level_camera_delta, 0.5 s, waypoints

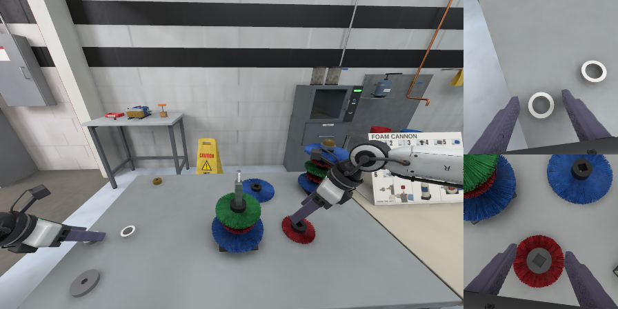R 225 384 375, -30 91 28, 69 0 72, 78. L -454 443 336, 14 82 55, 97 0 -24, 70. Base. Camera 469, 0 43 90, 100 0 0

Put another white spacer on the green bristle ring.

R500500500 L500504500500500500460 B499500500
